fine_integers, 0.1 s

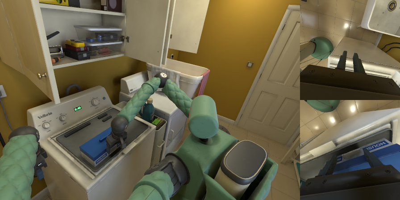R 431 287 74, 21 2 -98, -9 100 0, 82. L 415 656 148, 0 0 -100, 96 28 0, 20. Base. Camera -169 602 785, 64 -60 -48, -64 -77 10
43117,28668,7377,-1353,29266,163,8233,41520,65640,14798,-18825,-25100,0,2037,0,0,0

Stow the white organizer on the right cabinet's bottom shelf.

43532,28724,6153,-2050,29249,210,8233,41468,65655,14807,-18824,-25103,-9,2037,0,-3,0
